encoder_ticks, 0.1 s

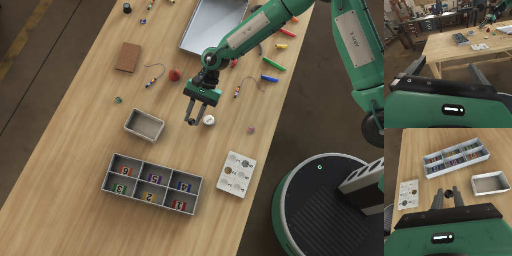R joints 37 120 -79 104 6 32 -104, 378 -661 856, 71 30 -64, 38 -92 -1, 25. L joints 22 46 -22 139 77 -46 151, 455 88 972, 38 -90 -21, -90 -31 -31, 110. Torso joints 517. Base. Camera 709 -393 1945, -27 -21 -94, -73 69 5
2467,3408,1152,3231,2116,2418,860,25,2296,2574,1799,3625,2929,1529,3762,110,517,0,0,2048

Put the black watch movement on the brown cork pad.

2473,3407,1135,3185,2146,2382,895,20,2295,2574,1799,3624,2929,1529,3762,110,517,0,0,2048
